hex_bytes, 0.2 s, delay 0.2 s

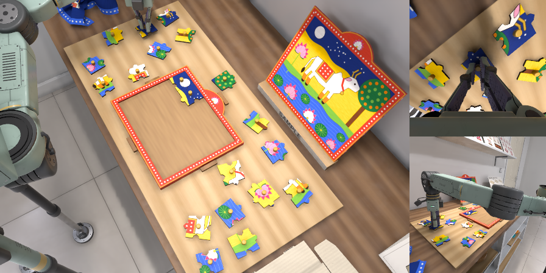R -201 898 913, 0 100 0, 100 0 -3, 9. Base. Camera 1764, 0 88 47, 100 0 0

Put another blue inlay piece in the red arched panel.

67E8F277781B80281BFFF800800800
